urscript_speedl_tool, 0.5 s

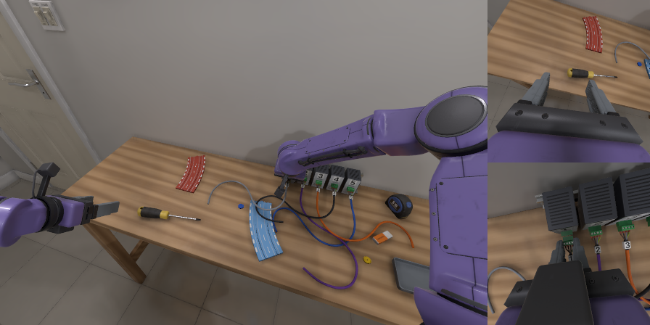R 164 555 533, 15 87 47, 95 0 -31, 19. L -378 454 341, 16 71 69, 97 0 -23, 70. Base. Camera 1417, 0 67 74, 100 0 0

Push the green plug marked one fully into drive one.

speedl(in_tool([0.007, 0.000, 0.008, 0.00, 0.00, 0.00]), a=5) # right
rq_move(255) # right
speedl(in_tool([0.000, 0.000, 0.000, 0.00, 0.00, 0.00]), a=5) # left
rq_move(64) # left
set_base([0.000, 0.000, 0.000])
